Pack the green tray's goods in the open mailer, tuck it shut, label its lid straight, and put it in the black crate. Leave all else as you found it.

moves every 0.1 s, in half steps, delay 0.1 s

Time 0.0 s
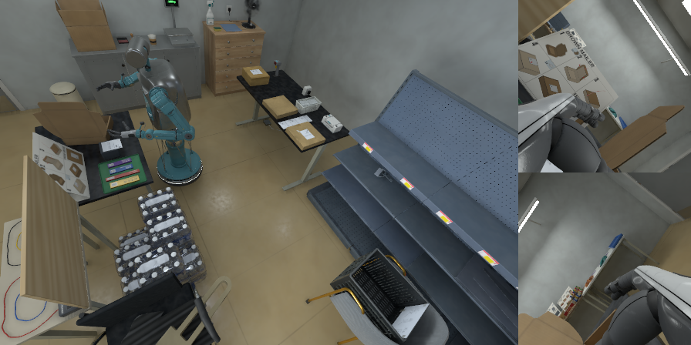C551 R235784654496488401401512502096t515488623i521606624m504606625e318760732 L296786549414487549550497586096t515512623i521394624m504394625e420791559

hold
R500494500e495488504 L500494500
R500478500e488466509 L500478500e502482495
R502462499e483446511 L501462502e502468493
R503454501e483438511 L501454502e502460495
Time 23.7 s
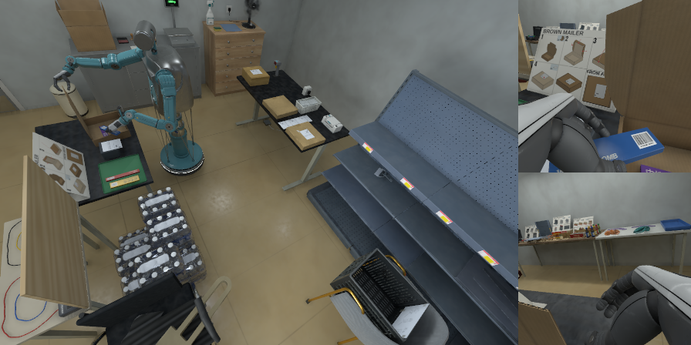C551 R185770618536564432412500453030t515524624i521569625m504569625e255742688 L272807563437573526539501592022t516479624i515429625m507455563e384784568

L445552601502548499500
L452568592501548497500e447488486
L464582572501540497500e453488489
L476586548500530500500e460490496
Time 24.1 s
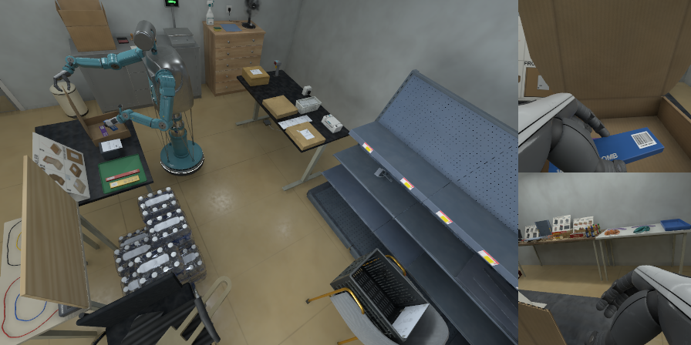C551 R185770618536564432412500453030t515524624i521569625m504569625e255742688 L261817586451574545568500573022t516479624i515429625m507455563e373783568

L487574527500518500500
L495554510500508500500
L501530502
L500512500t500492499i500508499
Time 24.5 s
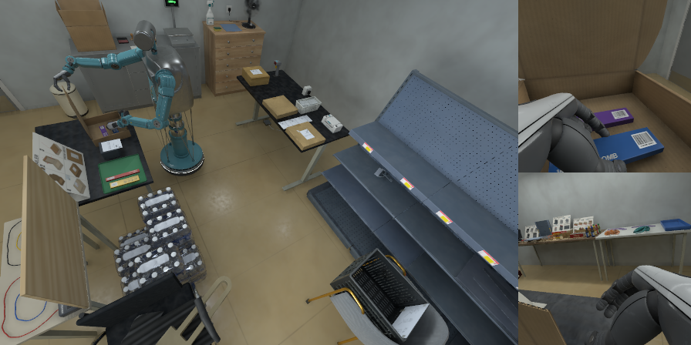C551 R185770618536564432412500453030t515524624i521569625m504569625e255742688 L258832593458575552578500562022t516479624i515429625m507455563e367782569

Lt500495499i500505499
Lt500496500i500504500m500501502
Lm500501503
Lm500501503
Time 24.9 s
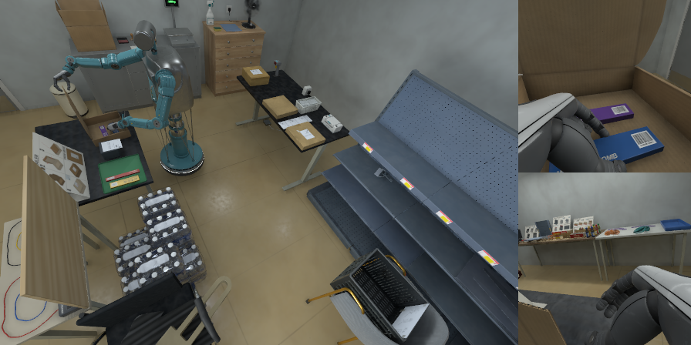C551 R185770618536564432412500453030t515524624i521569625m504569625e255742688 L257834593458574552578500562023t516479625i515428626m507455564e367782570

Lt500498499i500502499m500500501
Lt500500499i500500499m500499498
L500500500500502500500t500501500i500499500
Lt500502500i500498500
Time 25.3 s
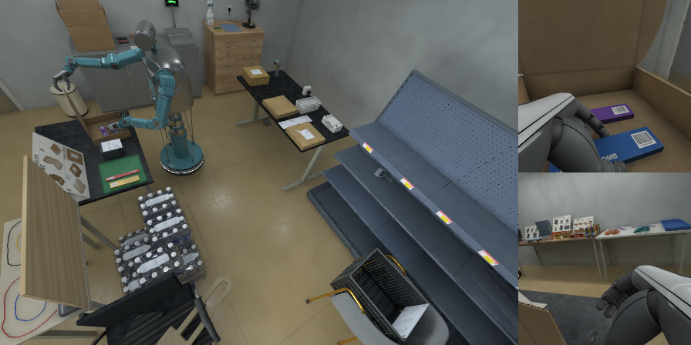C551 R185770618536564432412500453030t515524624i521569625m504569625e255742688 L258833593458574552578500562024t515480624i515427625m507455565e367782570

Lt500502500i500498500
Lt500503500i500497500
Lm500501504
Lm500502507
Lm500501507
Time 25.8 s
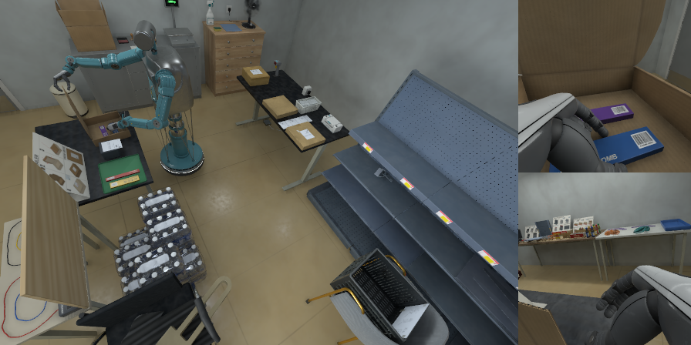C551 R185770618536564432412500453030t515524624i521569625m504569625e255742688 L258833593459574552579500562029t515483624i514424625m507455565e366782569

Lm500500505
L505480491500496500500m500500503
L515446477500490500500i501500500m500500502
L529424454501478502500m500500502
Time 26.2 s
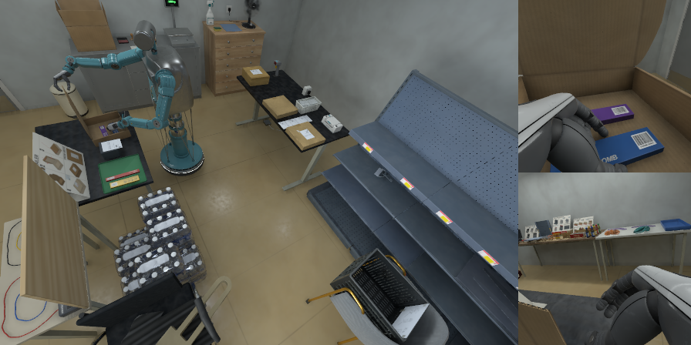C551 R185770618536564432412500453030t515524624i521569625m504569625e255742688 L258830592458574552577500563029t515484624i515423625m507457573e369782568

L546424426501466502500
L559438404501458502500e571504489
L563452393501456502500
L566464390501456502500
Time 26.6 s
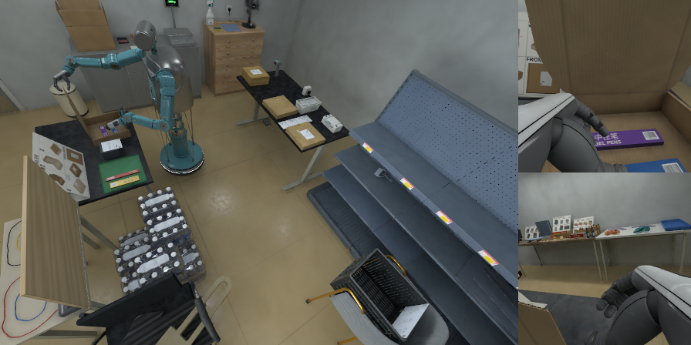C551 R185770618536564432412500453030t515524624i521569625m504569625e255742688 L268815575445573540559501581029t515484624i515424625m507456574e384783566

L568474388500458500500
L569482387500460500500e558492494
L569490385501460502500e553490492
L569496385499460503500e546492497
